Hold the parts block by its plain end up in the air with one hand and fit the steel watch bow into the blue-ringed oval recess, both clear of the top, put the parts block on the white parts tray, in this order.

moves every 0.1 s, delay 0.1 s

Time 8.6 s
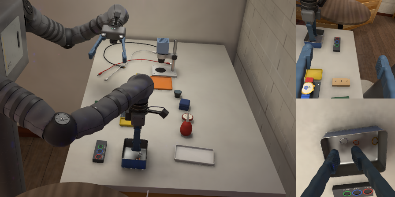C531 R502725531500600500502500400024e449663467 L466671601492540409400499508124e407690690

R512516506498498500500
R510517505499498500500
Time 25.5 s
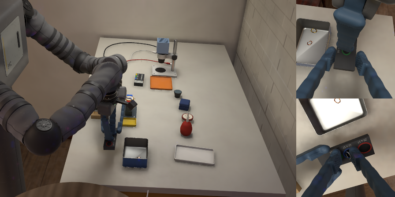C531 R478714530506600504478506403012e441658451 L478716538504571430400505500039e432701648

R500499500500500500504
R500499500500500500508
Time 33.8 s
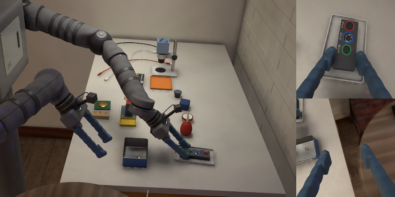C531 R479691485563577492489499401060e398644416 L550731535570571494491500400040e459654603

hold
L500498500
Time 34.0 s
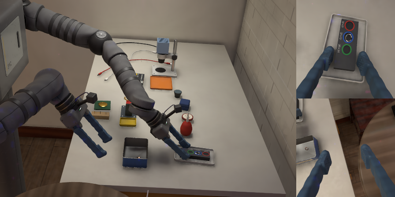C531 R479691485563577492489499401060e398644416 L550731535570571494491500400047e459655603

L500489500
L498477501
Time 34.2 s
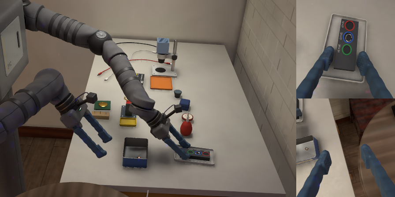C531 R479691485563577492489499401060e398644416 L550731535570571494491500400047e460654603

L491462505
L481452510
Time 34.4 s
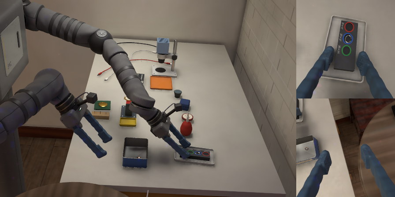C531 R479691485563577492489499401060e398644416 L550727535570571493491500400047e461650605

L469449517
L460451522500500500523
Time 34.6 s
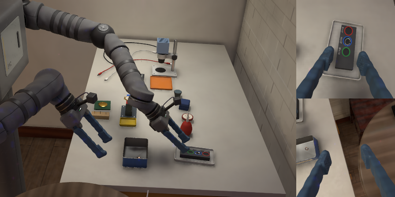C531 R479691485563577493489500401060e398644416 L547719537570571493491499400047e463643611

L456455524
L457460523
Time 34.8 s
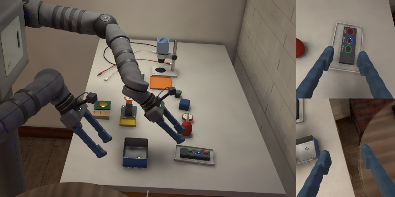C531 R479691485563577493489500401060e398644416 L538709541571570493491499400047e464636619

L465468519
L474476514
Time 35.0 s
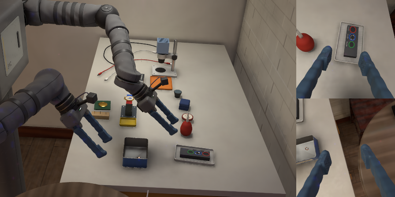C531 R479691485563577493489500401060e398644416 L533704543571570493491499400070e464630625

L485486509
hold
